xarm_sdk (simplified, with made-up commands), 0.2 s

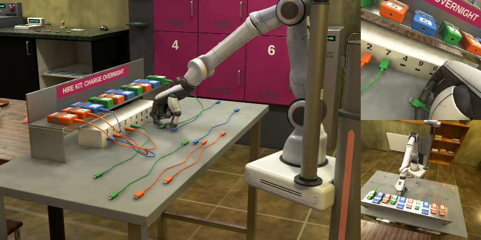R 575 217 819, -2 18 -98, 99 13 0, 1, tips 25 50 154, 26 82 156, 9 62 94, -14 58 84, -30 58 75. Base. Camera -864 1466 1401, 70 -66 -28, -68 -73 0
arm.set_servo_cartesian([574.5, 217.1, 819.1, 179.9, -10.6, 97.3])
arm.set_gripper_position(6)
arm.move_thumb(25.0, 49.5, 154.3)
arm.move_index(25.6, 82.0, 156.2)
arm.move_middle(9.0, 61.7, 93.8)
arm.move_ring(-13.9, 57.5, 83.6)
arm.move_little(-30.2, 57.5, 75.5)
base.move(0.0, 0.0, 0.0)

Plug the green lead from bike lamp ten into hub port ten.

arm.set_servo_cartesian([574.4, 217.2, 827.2, 179.8, -10.5, 97.4])
arm.set_gripper_position(0)
arm.move_thumb(28.0, 75.5, 140.3)
arm.move_index(30.7, 59.2, 142.7)
arm.move_middle(9.0, 61.7, 91.2)
arm.move_ring(-14.6, 58.3, 80.9)
arm.move_little(-29.9, 58.1, 73.5)
